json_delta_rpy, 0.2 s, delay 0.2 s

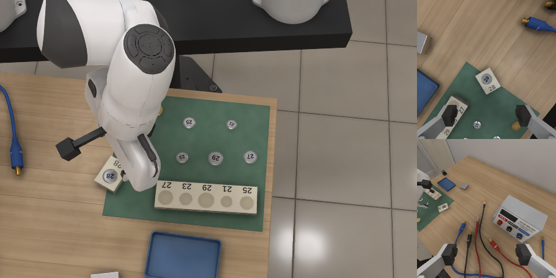R 447 -400 307, 66 36 -66, 47 -89 -1, 80. L 503 -32 115, 15 -29 -95, -90 -44 -1, 80. Camera 846 90 999, -37 4 -93, 6 100 2

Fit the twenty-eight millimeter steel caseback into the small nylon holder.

{"done": true}
